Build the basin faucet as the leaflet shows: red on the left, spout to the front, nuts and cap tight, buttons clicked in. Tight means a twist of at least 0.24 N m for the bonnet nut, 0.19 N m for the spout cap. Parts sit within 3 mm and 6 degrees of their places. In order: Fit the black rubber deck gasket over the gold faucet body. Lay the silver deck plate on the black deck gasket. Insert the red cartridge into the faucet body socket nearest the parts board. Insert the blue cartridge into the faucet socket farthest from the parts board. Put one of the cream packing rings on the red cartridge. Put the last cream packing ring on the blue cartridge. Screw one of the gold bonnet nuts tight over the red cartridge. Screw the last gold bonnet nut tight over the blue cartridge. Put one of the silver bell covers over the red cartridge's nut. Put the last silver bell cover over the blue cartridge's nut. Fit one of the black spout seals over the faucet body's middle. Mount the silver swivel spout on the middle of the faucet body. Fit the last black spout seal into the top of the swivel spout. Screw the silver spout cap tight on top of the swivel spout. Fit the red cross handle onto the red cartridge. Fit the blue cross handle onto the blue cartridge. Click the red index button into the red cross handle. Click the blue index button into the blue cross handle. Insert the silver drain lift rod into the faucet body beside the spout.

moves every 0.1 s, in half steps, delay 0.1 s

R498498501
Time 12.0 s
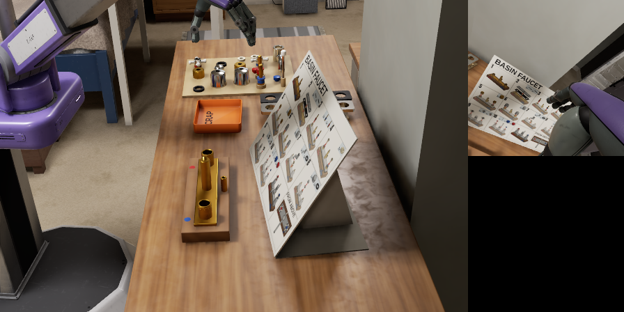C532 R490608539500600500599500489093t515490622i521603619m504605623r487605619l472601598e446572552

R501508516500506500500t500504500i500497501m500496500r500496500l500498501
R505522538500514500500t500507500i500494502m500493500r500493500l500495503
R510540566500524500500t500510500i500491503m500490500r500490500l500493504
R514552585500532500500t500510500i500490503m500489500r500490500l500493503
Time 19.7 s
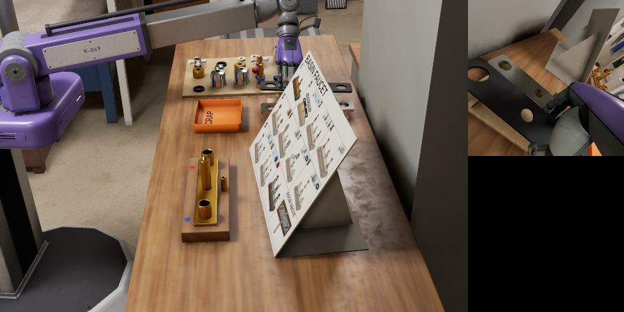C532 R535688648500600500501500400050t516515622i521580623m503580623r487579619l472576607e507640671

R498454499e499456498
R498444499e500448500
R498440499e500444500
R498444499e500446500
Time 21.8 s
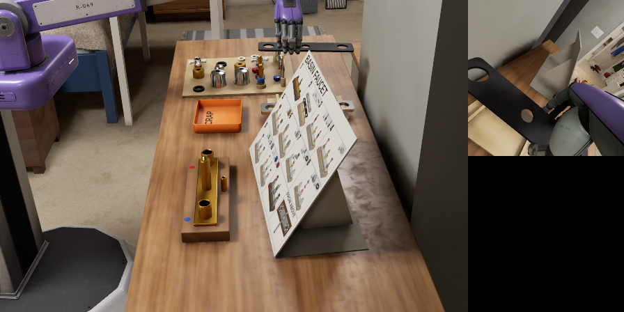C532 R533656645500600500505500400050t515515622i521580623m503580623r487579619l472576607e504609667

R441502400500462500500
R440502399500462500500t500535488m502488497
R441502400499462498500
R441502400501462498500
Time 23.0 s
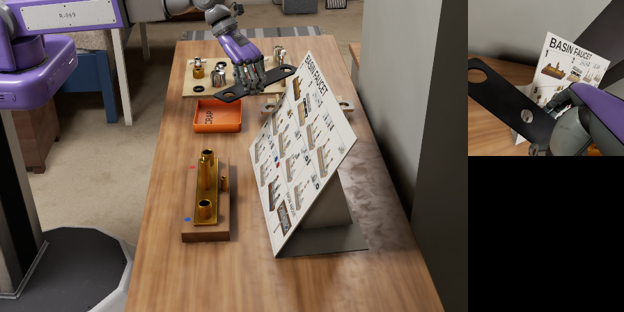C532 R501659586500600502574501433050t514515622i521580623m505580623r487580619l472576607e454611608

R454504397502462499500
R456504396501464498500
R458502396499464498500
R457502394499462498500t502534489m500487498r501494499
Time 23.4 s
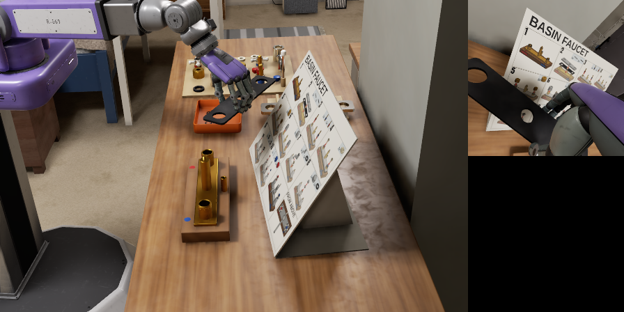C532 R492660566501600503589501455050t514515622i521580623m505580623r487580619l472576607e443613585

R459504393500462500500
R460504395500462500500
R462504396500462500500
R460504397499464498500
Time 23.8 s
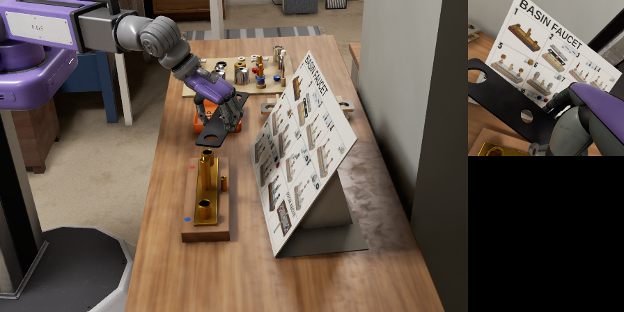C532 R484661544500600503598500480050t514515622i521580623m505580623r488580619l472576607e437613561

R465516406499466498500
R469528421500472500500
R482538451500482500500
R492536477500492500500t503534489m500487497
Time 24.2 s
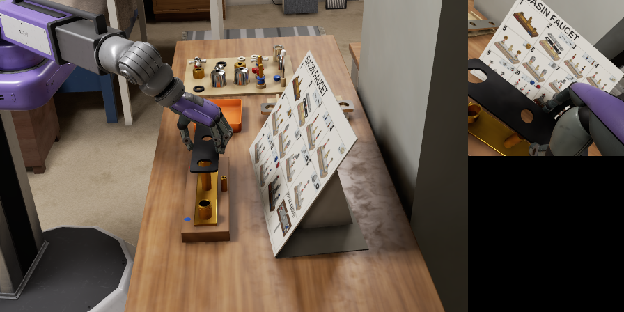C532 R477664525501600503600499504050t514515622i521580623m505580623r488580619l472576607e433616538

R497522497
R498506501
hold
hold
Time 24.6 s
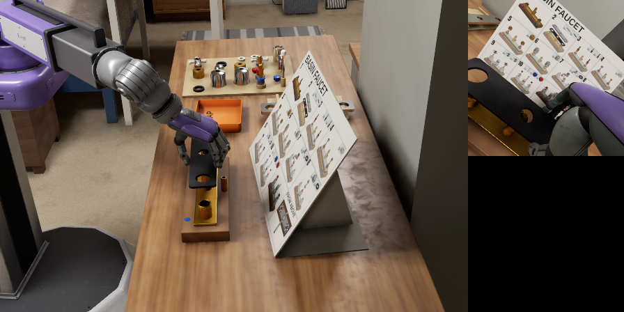C532 R476670522501600504600499508050t515515622i521580623m504580623r488579619l472576607e432621534

hold
hold
hold
R501498504
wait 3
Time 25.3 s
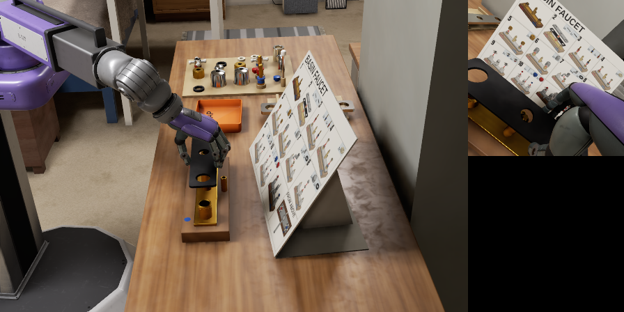C532 R476670523501600503600499507050t515515622i521580623m504580623r488579619l472576607e432621534

R498508501502502499500
R500518500502504501500
R500522500
R500516500
R498512501
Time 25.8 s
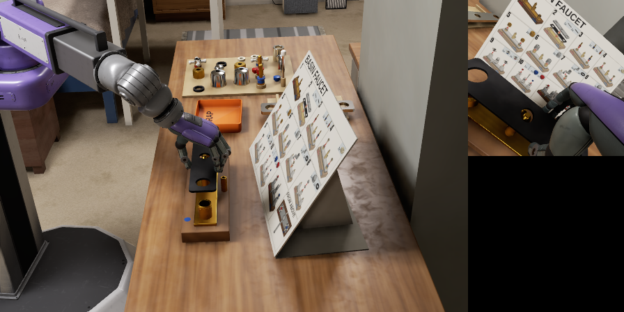C532 R477673523500600505600500506050t515515622i521580623m504580623r488579619l472576607e433623534

R498510501
R499506502
hold
hold
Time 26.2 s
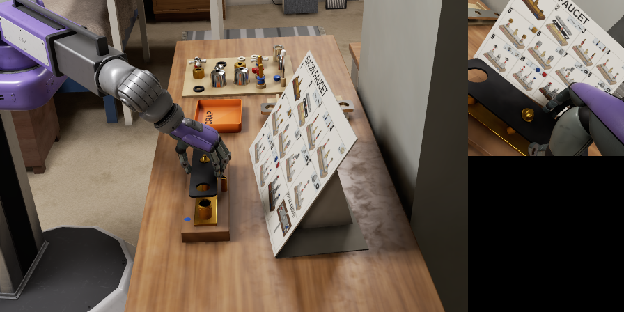C532 R477675523500600505600500506050t515515622i521580623m504580623r488579619l472576607e433625534

hold
R498514501
R498528501
R500536500
R500534500
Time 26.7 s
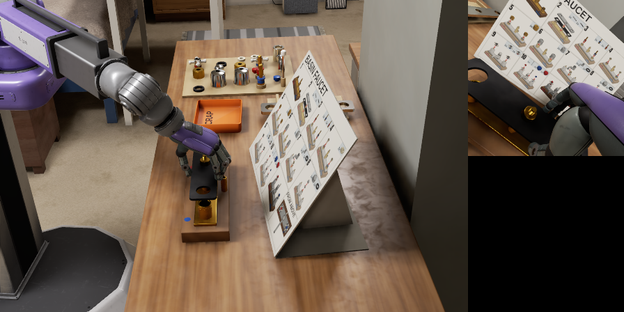C532 R476678523500600505600500506050t515515622i521580623m504580623r488579619l472576607e433628534

R498526501
R498518501
R498512501499500498500
R499510502
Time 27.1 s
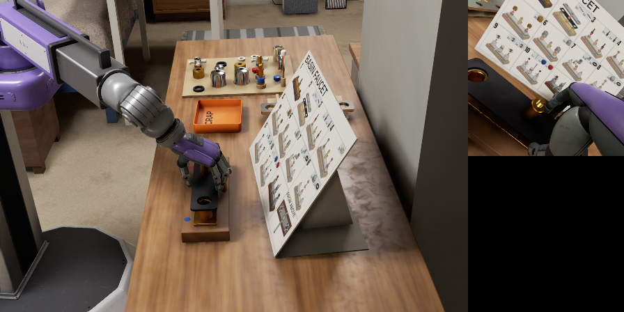C532 R476684523500600505600500506050t515515622i521580623m504580623r488579619l472576607e433633534

R499506502
hold
hold
hold
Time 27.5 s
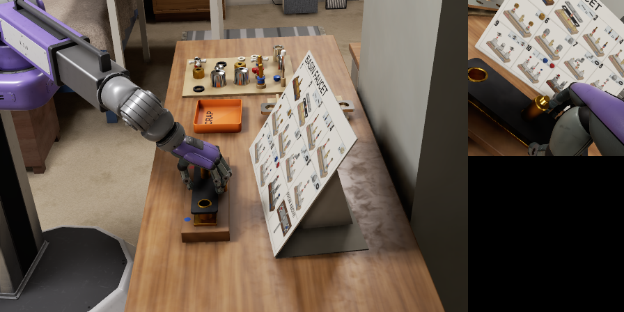C532 R477686523501600504600499506050t515515622i521580623m504580623r488579619l472576607e432634534

R500512500
R500528500
R500534500
R498528501
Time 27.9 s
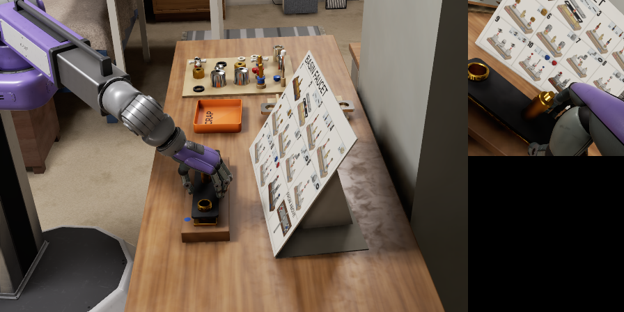C532 R477690523501600505600499506050t515515622i521580623m504580623r488579619l472576607e432637534

R498516501
Rt503535489r500495500
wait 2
R501500502500502500500t501518496i499489499m500493498r500498500
Rt499500500i500501500m500501500r500500499
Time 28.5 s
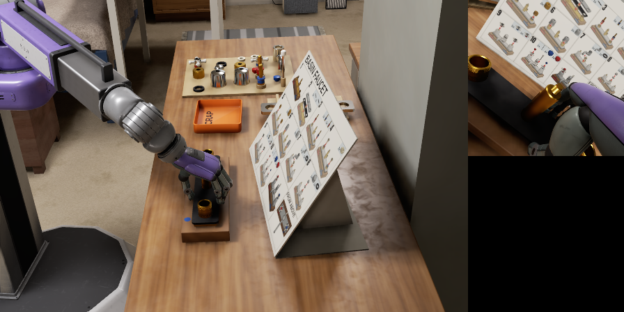C532 R477693523501600504600499506050t516515622i521580623m504580623r488579619l472576607e432640534

Rt500499500r500501500l500501500
R498498501m500501500
R498488501500498500500t501500500i500501500m500501500r500501500l500502500
R498478501m500501500r500501500l500502500
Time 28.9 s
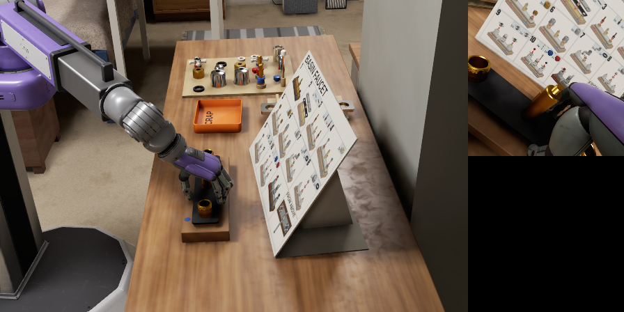C532 R477693523500600504600499505054t515513623i521582623m504582623r488581619l472576607e433640534

R500474500t500496499i500505500m500504500r500505500l500505499
R498478501t499492499i500507500m500507500r500508500l500509498
R498486501t499493500l501508498
Rt500497500i500502500m500503500r500503500l500508498
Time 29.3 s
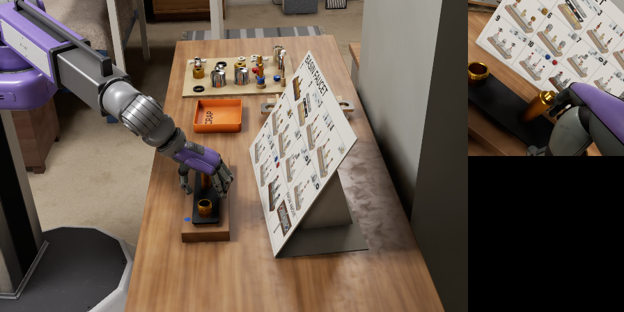C532 R477689523500600504600499506063t516509622i521587623m504586623r488586619l472582606e433637534

Rt500501500i500499500l500504499
R500498500
Rm500499500
R500486508499504498500t500501500i500499500m499500500r500498500l500499500
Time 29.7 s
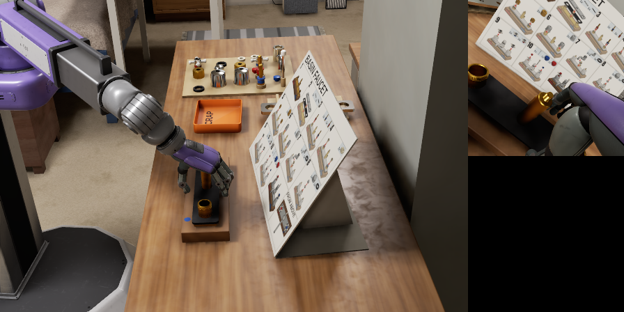C532 R476688523500600504600499506067t515506622i521588623m504589623r488589619l472589604e432636534

R502466522500508500500t500505500i500496501m500498500
R503454547500516500500t500501500i500499500
R505462576501528502500t500502500i500498500m500499500
R507474598498536501500t500506500i500496500m500498500
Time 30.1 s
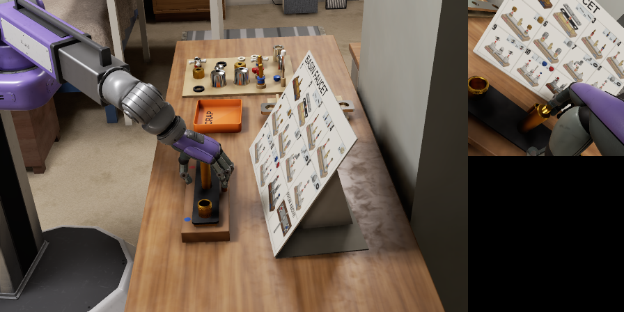C532 R477683527501600504600499500062t515509622i521586623m504587623r488587619l472588604e432632540

R509486606499538502500t501513499i500493500m500497499
R509492606498538501500t500498500i500502500m500500499l501498501
R510494603500540500500m500501500
R513494604500540500500l500499500
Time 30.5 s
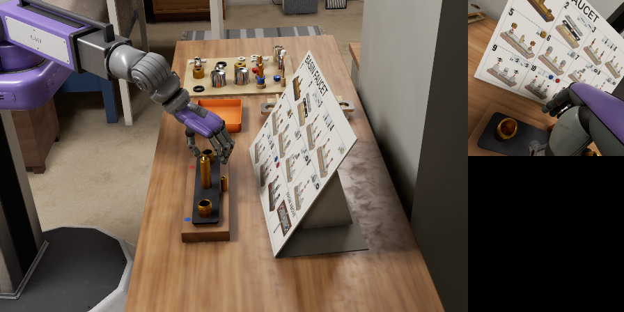C532 R479679547501600503597500474052t516517622i521582623m504585622r488587619l472588605e431629565

R516492599501538502500l499501500
R522494598501538502500
R527494596501540502500l500501500
R535494594500538500500
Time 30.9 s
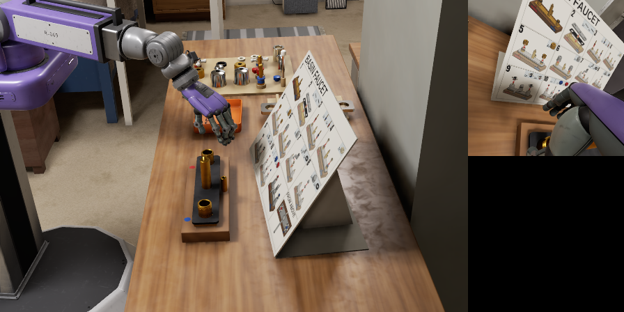C532 R482678567501600503586501449062t515509622i521586623m504587623r488587619l472587605e434627589

R543494592498538501500
R550494588498540501500
R555494584501540502500
R561494584502540499500
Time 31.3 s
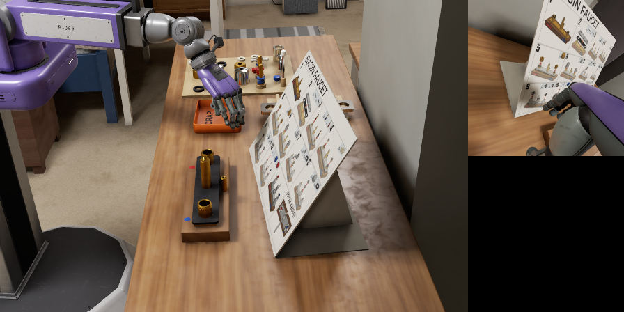C532 R490677586501600501569500427062t515509622i521586623m504587623r488587619l472588605e444627609

R567494581500538500500
R574494579500538500500
R581494575501538502500
R585494574501540502500
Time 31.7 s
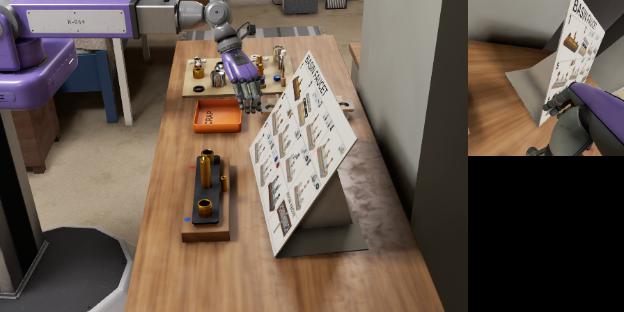C532 R504676602501600501546500411062t515509622i521586623m504587623r488587619l472588605e462626627

R585494572500538500500
R585496574500538500500
R585502572500538500500
R576520564500534500500
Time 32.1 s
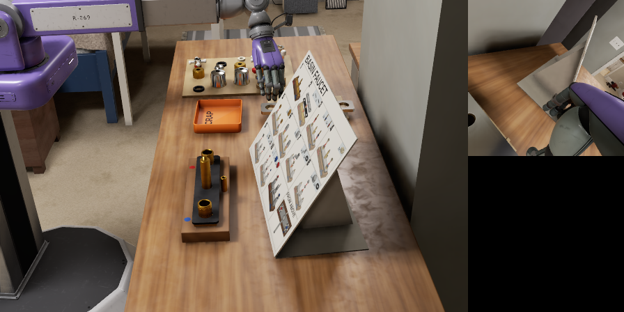C532 R521675617500600500520500402062t515509622i521586623m504587623r488587619l472588605e486625642

R560546550500526500500
R538560531500518500500
R518554513
R503536503
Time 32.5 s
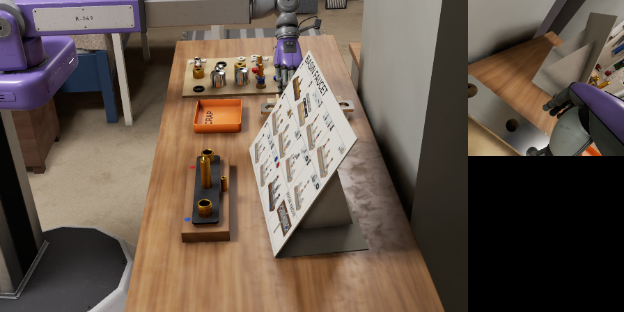C532 R534683628500600500501500400062t515509622i521586623m504587623r488587619l472588605e505632653

hold
R498502499
hold
hold
hold
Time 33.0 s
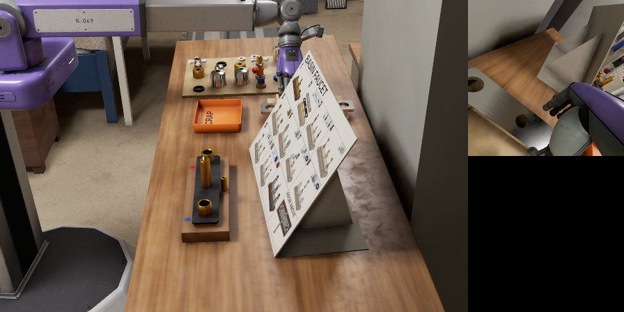C532 R535688629500600500500500400062t515509622i521586623m504587623r488587619l472588605e506636654

hold
R497496497
hold
hold
R497498497
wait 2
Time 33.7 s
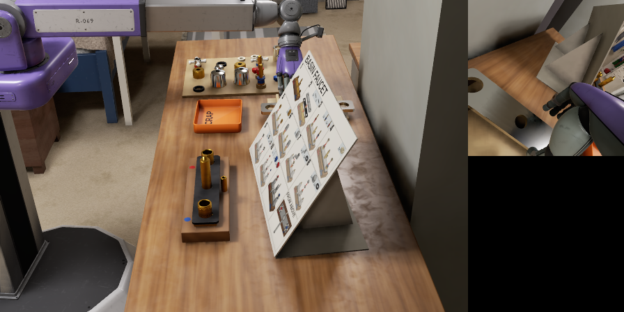C532 R535688628500600500500500400062t515509622i521586623m504587623r488587619l472588605e506636654

R498514499
R498528499
R498534499
R498528499
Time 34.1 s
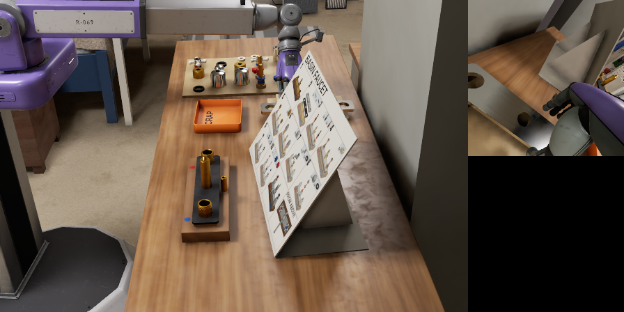C532 R535692628500600500500500400062t515509622i521586623m504587623r488587619l472588605e506639653

R498516499
hold
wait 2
R498496499500502500500t500503500i500499500m500497500r500496500l500497501
Rt500504500i500498500m500495500r500495500l500496501
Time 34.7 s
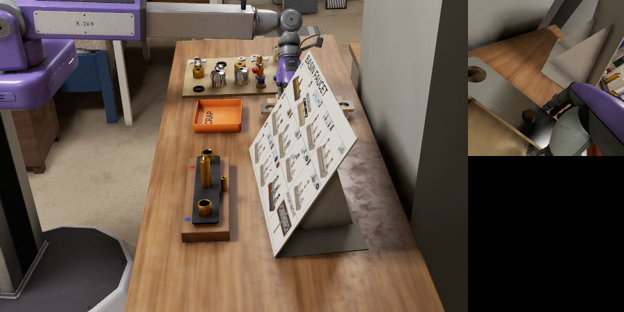C532 R535695628500600500500500400062t515509622i521586623m504587623r488587619l472588605e506642654

R498498499t500504500i500498500m500495500r500495500l500496501
R498498499500498500500t500503500i500497500m500495500r500495500l500497501
R498498499i500497500m500495500r500495500
Rm500495500r500495500l500498500
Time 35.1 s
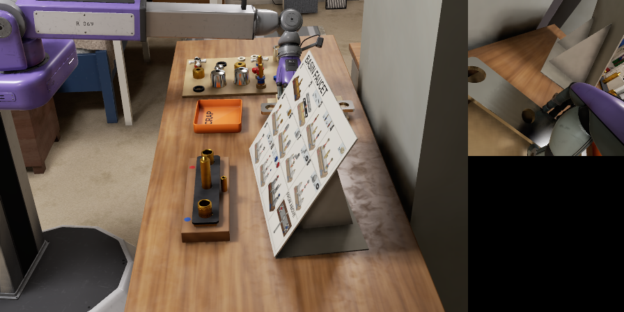C532 R535695628500600500499500400054t515513622i521583623m504581623r488581619l472583606e506642654

Rt500497500i500498500m500501500r500501500l500496501
Ri500498500m500501500r500501500l500497501
Ri500498500l500499500
Ri500498500l500497500
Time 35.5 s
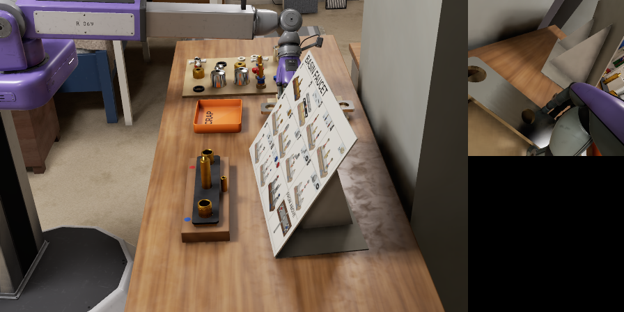C532 R535695628500600500500500400055t515510622i521580623m504580623r488580619l472579607e506642654

Rl500495501
Ri500498500l500494501
Rt500508500i500499500m500498500r500499500l500501500
R498494499t501522497i500492500m500494499r500497500
R498480499t502533491i499484498m500490498r500495500
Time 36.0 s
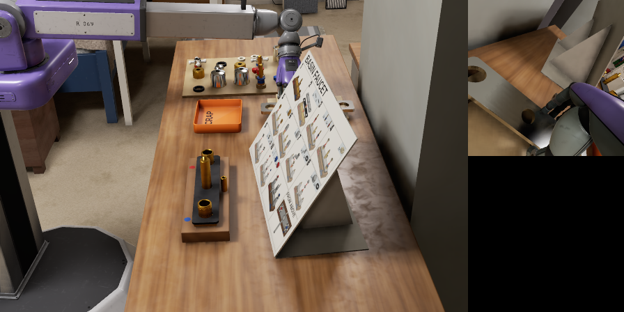C532 R535695628500600500500500400053t515512622i521580623m504580623r488580619l472574608e506642654

R498466499t503534489i499482497m500489497r500494499
R498460499t503534489i499479497m501486497l500499500
R498464499t502534489l500498500
R499474498
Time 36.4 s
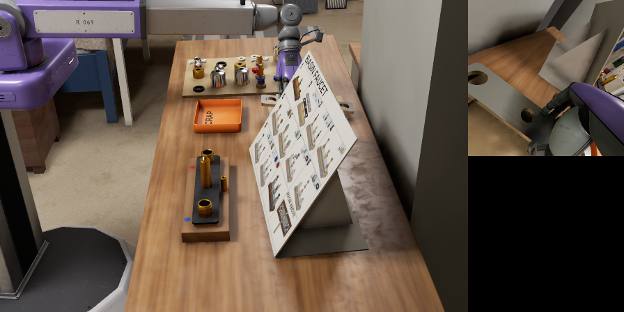C532 R535691628500600500500500400048t517516622i520579623m503579623r487578619l472577607e506638654

Rt500534488
R498494499
hold
hold
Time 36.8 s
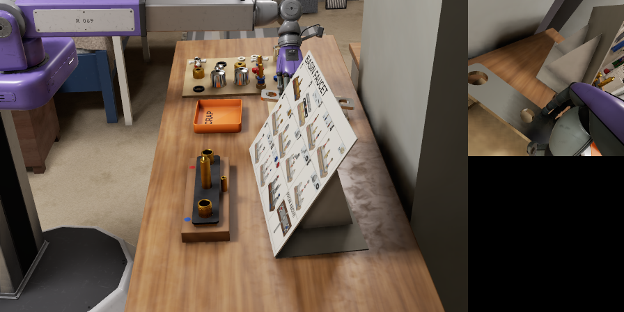C532 R535688628500600500500500400048t517516622i520579623m504578623r487578619l472575607e506636654

R498492499
R499478498e499482498
R499460498t499534488e499464498
R498446499e499450498
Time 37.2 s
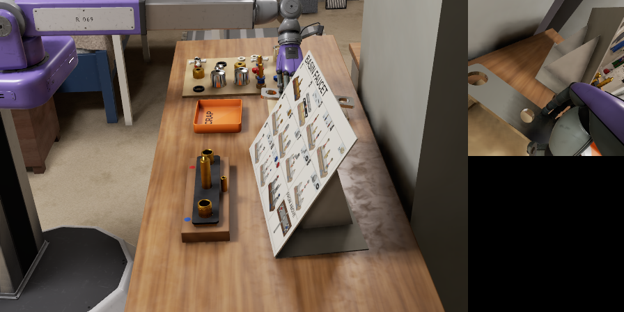C532 R535685629500600500500500400048t517516622i520579623m504578623r487578619l472575607e506635654

R498442499e498446499
R498444499e498448499
R498454499e499456498
R497472497
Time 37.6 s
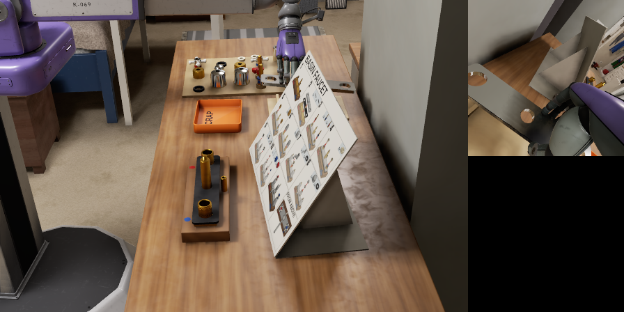C532 R535675629500600500500500400048t516516622i520579623m504579623r487578619l472575607e506624654

hold
hold
hold
R498494499
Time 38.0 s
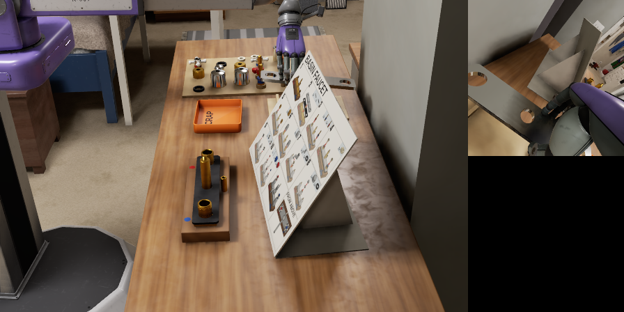C532 R535673628500600500500500400048t516516622i520579623m504579623r487578619l472575607e506621653

hold
R495492497t499534489i500479497
R481482485501492498500
R462472469501484498500
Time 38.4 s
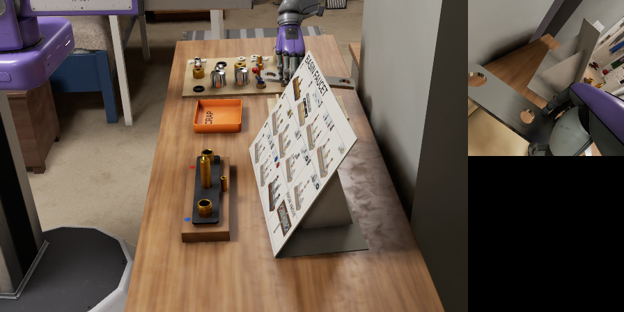C532 R534672628500600500500500400048t515516622i521579623m504579623r487578619l472575607e506621653

R437474447502474499500
R418482432502466499500
R407488422504460499500
R405488421503458497500
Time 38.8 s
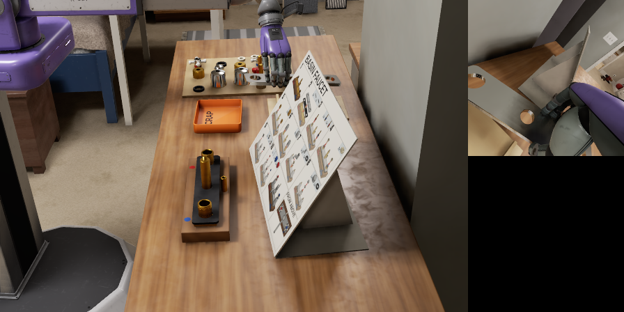C532 R522669617500600501520501402048t515516622i521578623m504579623r487579619l472575607e490617644

R407488422501460498500
R409490422501460498500
R414490418501460498500
R420490417503460497500
